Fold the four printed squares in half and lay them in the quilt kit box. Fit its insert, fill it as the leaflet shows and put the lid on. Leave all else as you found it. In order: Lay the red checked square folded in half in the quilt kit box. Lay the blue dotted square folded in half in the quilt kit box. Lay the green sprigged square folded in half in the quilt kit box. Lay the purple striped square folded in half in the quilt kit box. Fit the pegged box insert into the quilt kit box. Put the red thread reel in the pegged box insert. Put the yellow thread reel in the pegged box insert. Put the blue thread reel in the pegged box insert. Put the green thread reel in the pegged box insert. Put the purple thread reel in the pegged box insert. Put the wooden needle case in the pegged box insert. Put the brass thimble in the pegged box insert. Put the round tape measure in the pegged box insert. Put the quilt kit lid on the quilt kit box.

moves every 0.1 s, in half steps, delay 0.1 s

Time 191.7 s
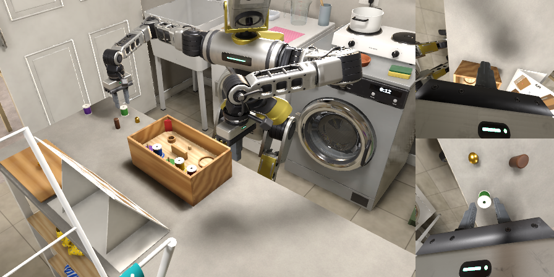C536 R400698588500600500431500428039e433638652 L514663450500600500431500427000e584605469

R500528500
R500530500
R500530500
R500526500
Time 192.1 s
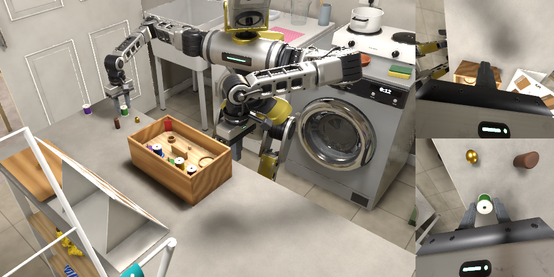C536 R400705588500600500431500428039e432637652 L514663450500600500431500427000e584605469

R500520500
R500510500
hold
hold
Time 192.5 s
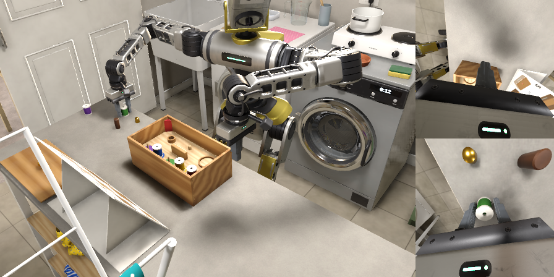C536 R400709588500600500431500428039e431637651 L514663450500600500431500427000e584605469

R500500502500500500494
hold
R500500500500500500494
hold
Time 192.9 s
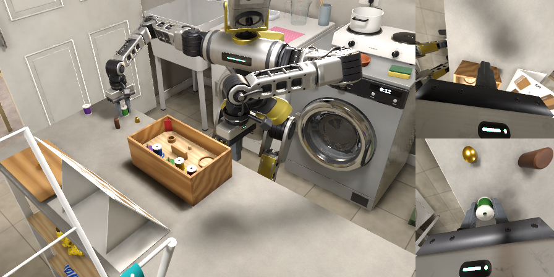C536 R400709589500600500431500428031e432637651 L514663450500600500431500427000e584605469

hold
hold
R500500500500500500494
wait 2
R500486500
R500470500
R500454500e507510504
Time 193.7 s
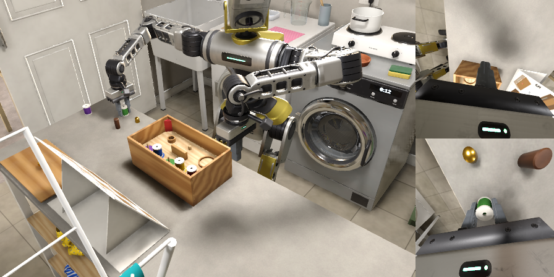C536 R400708589500600500431500428031e432637652 L514663450500600500431500427000e584605469

R500442500
R500428498
R500420500
R500416500
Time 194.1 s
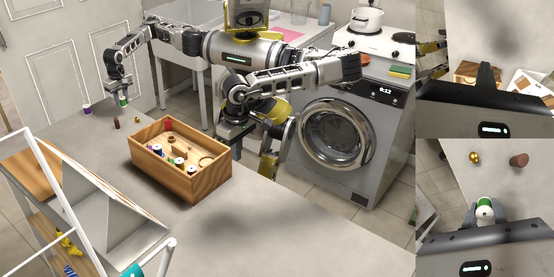C536 R400695588500600500431499428031e433638653 L514663450500600500431500427000e584605469

R501418498
R507430488e481504482
R516446473
R528470448
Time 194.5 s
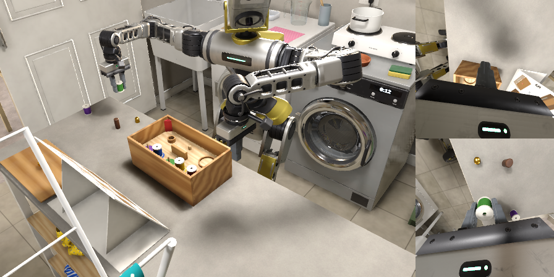C536 R401677587500600500431500428031e432638651 L514662450500600500431500427000e584604469

R539490426
R545500418
R547500418
R547500418
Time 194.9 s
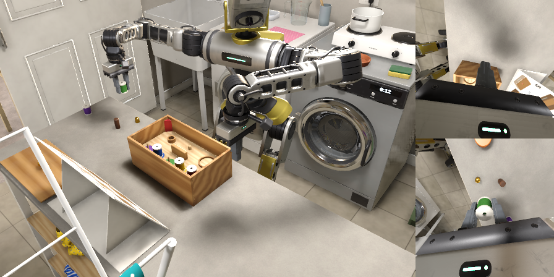C536 R409673573499600500431500428031e422635642 L514663450500600500431500427000e584604469

R547500418
R545500418
R545500418
R545500418
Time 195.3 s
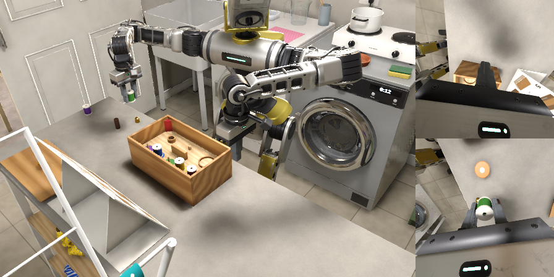C536 R420673555500600500431500428031e412632625 L514663450500600500431500427000e584604469

R547500418e476484405
R547500418e483478407
R545500418
R545500418
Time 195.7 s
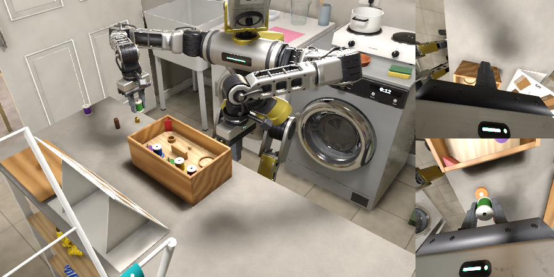C536 R430673537500600501431500428031e407628604 L514663450500600500431500427000e584605469

R545500418
R545500418
R547500418
R547500418
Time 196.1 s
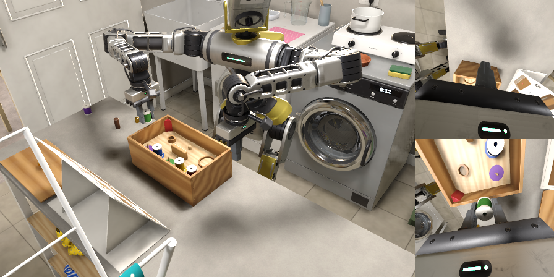C536 R441673518500600501431500428031e408626582 L514663450500600500431500427000e584605469

R546500420e530486416
R546500420
R544498421
R541500426
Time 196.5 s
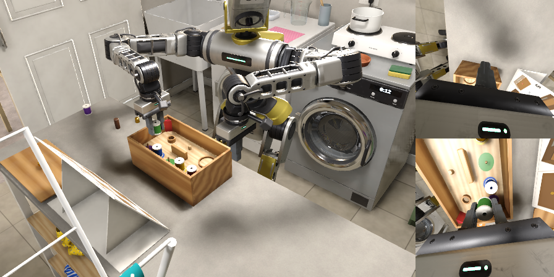C536 R451673500500600501431500428031e415624562 L514663450500600500431500427000e584605469

R536504437
R523514459
R509526479
R502536493
